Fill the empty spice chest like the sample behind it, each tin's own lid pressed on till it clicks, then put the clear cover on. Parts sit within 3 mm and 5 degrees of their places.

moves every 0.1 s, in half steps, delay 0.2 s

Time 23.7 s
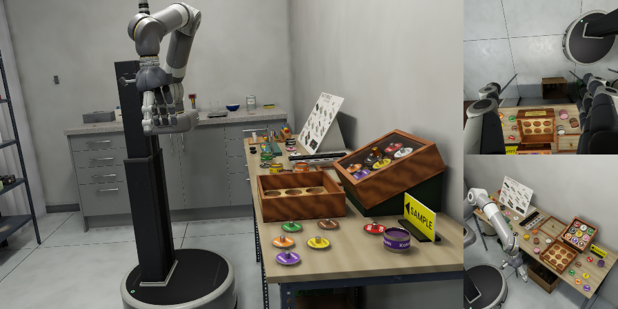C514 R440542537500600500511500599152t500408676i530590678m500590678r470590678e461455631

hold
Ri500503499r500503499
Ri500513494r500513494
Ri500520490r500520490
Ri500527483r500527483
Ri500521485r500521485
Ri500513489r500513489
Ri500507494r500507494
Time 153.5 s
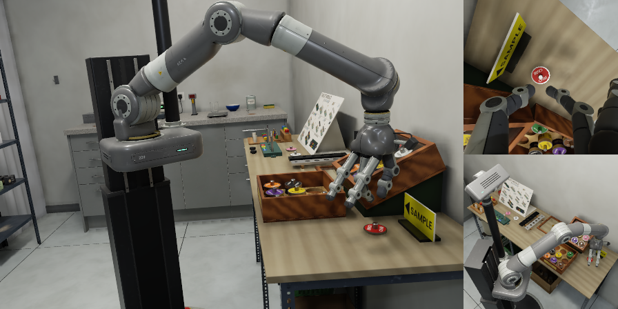C514 R586588470500600501414500450020t500477675i530625657m500520678r470624657e502476498

hold
hold
R500518500e502510491
R500538500
R500554500
R499558502
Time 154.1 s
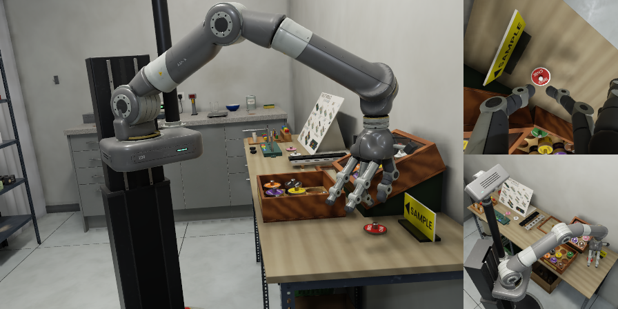C514 R586591470500600500414500450020t500477675i530625657m500520678r470624657e502477498

R499548502
R498534499
R500524500
R500518500
R500508500
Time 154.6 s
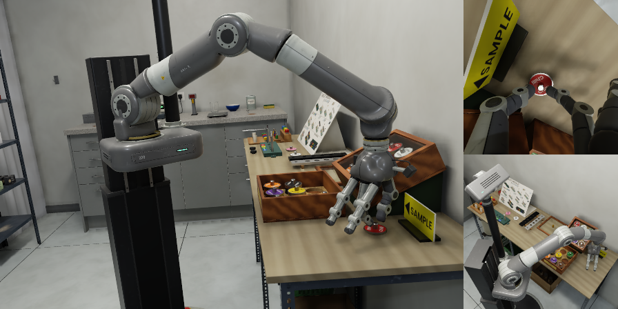C514 R586604470500600500414500450020t500477675i530625657m500520678r470624657e505484496

hold
hold
R500502500t500503501m500497501
R500500500t500504500m500496500
R500500500m500495500
R500500500t500505500m500494500
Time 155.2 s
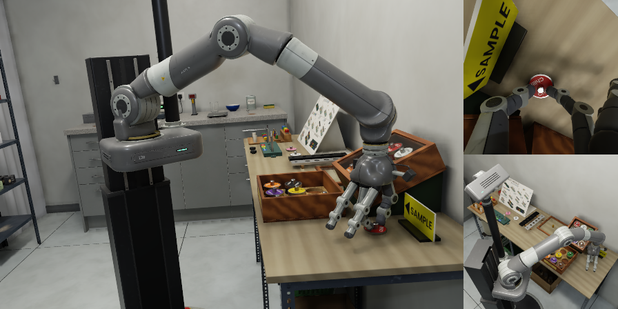C514 R586606470500600500414500450019t500478676i530625657m500520678r470624657e506485496

Rt500505500m500495500
Rm500500499
Rt500509496i500497503m500484493r500497503
Rt500520490i500493506m500468483r500493506
Rt500527485i500493506m500457474r500493506
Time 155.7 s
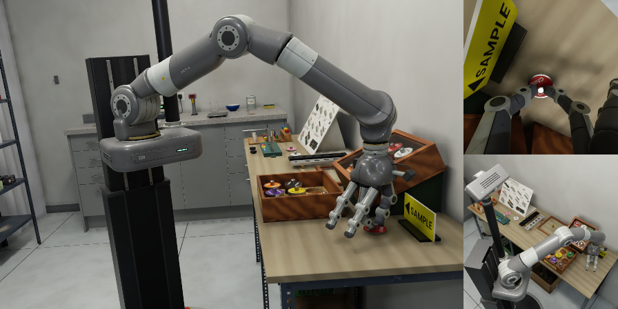C514 R586606470500600500414500450011t500482676i530625657m500516678r470624657e506485496

Ri500492506r500492506
R500496500t500527486i500492506m500458474r500492506
R500482500t500526486i500492506r500492506
R500462500i500492505r500492505
R500430500i500492505r500492505
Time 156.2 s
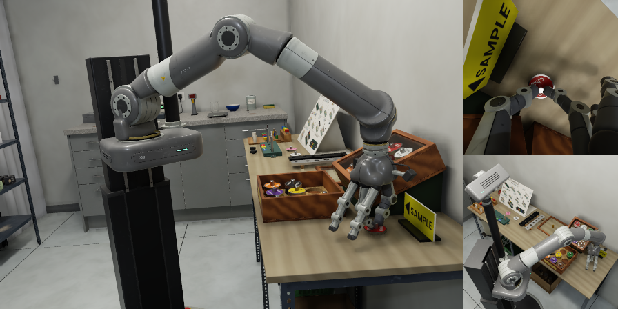C514 R586605470500600500414500450007t500484675i530614666m500514677r470613666e506485496

R499404502499496502500i500492505r500492505
R497388500499478502500i500492505r500492505
R492386501502456501500e464452495
R482396500502440501500
R469412497502432501500
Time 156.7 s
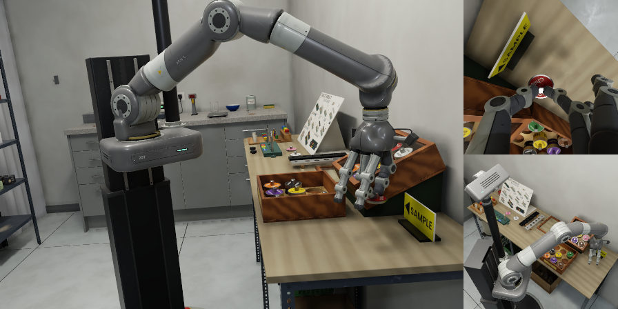C514 R586582470500600499420500440007t500484675i530601674m500514677r470601674e501474499

R452442503502430501500
R438470510499430502500
R443490532499430502500
R457498553502428501500
R474500567502428501500
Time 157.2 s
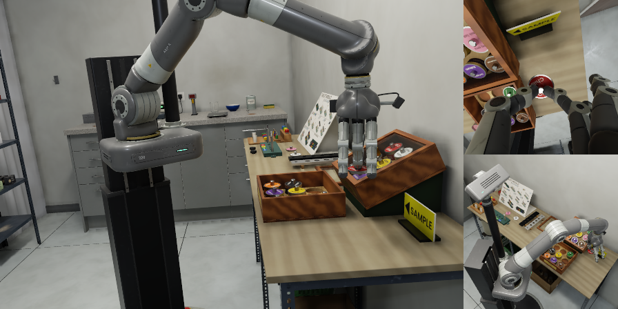C514 R574565472501600499473499404007t500484675i530599675m500514677r470599675e487459497

R485500569500428503500
R492500570499428502500e492490503
R496500568500428500500e494494500
R499500565502428501500
R499500565502428501500
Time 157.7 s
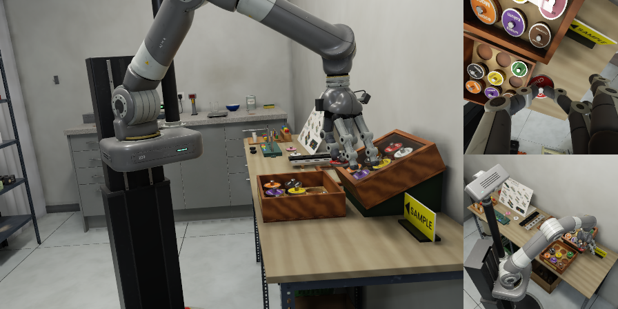C514 R568565490500600499542499409007t500484675i530599675m500514677r470599675e480452500

R500500567502428501500
R499500565502430501500
R499500565500428500500
R497498564500428500500
R497498564500428500500
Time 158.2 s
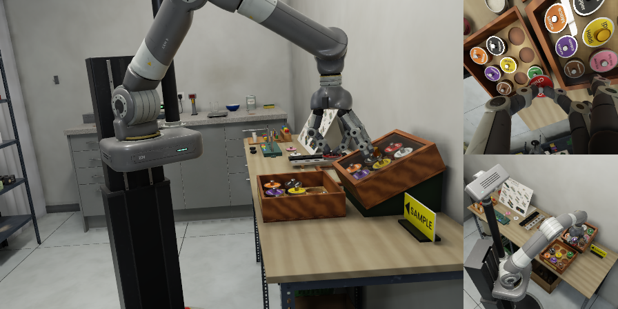C514 R568565508500600500590500457007t500484675i530599675m500514677r470599675e480452501

R500500564500428500500
R499500565502428501500
R499500565502428501500e511510499
R498500567500428500500e513512501
R498500567500428500500
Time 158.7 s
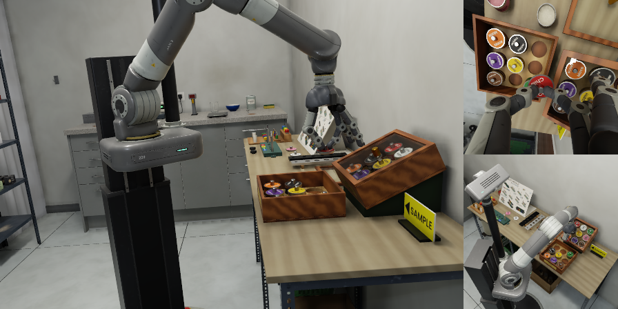C514 R568565526500600500597500525007t500484675i530599675m500514677r470599675e482452503

R499500568500428500500
R501500569500428500500
R499500571500428500500
R500500574501428498500
R498500578501428498500
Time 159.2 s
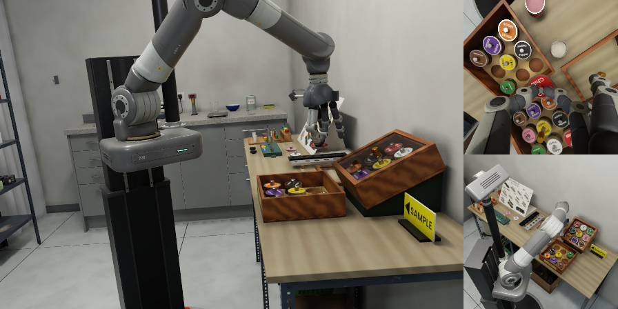C514 R568565547500600499552501585007t500484675i530599675m500514677r470599675e488456506

R498500578500428500500
R498498585500428500500
R499500589500428500500
R499500589500432500500e535526533
R499500584500442500500e532526533
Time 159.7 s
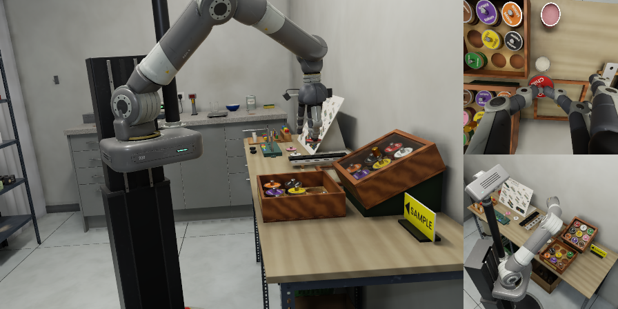C514 R568565567500600500492500600007t500484675i530599675m500514677r470599675e493460511

R499500565501460498500
R498500546501478498500
R499498523
R500500506500498500500
hold
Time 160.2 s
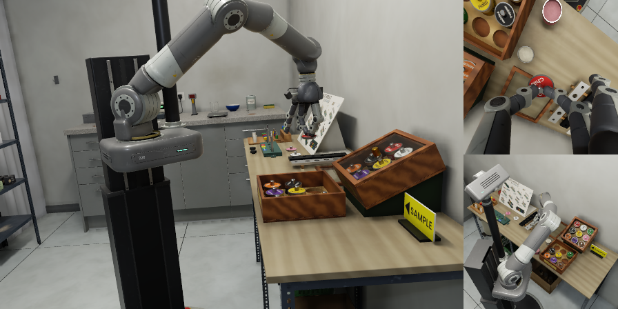C514 R568565585500600500453500588007t500484675i530599675m500514677r470599675e501465519

hold
hold
B500500493
B500500479
R501498496 B500500464
B500500451
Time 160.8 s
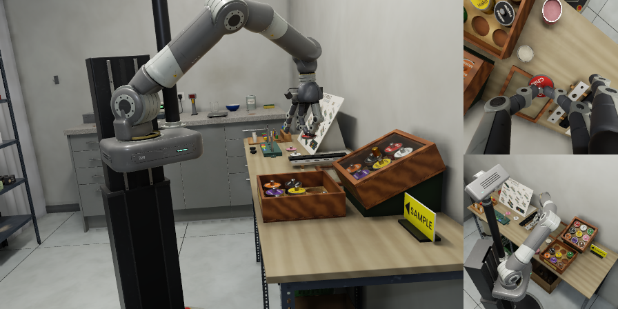C514 R568565585500600500454500589007t500484675i530599675m500514677r470599675e501465520

R498500496 B500500441
R498500499 B500500434
B500500430
B500500429
R498500499 B500500431
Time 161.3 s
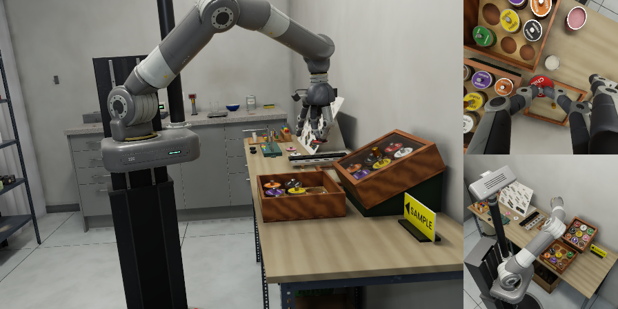C514 R573565555500600500472500596007t500484675i530599675m500514677r470599675e494465504

B500500436
B500500444
B500500456
R500500503 B500500469
B500500484
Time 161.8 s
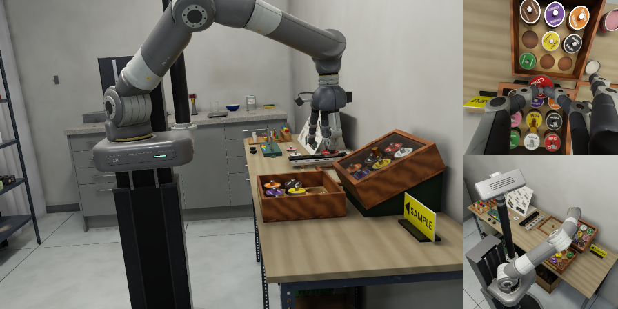C514 R570565516500600500496500600007t500484675i530599675m500514677r470599675e480465487

R502498504
hold
hold
R498500499
hold
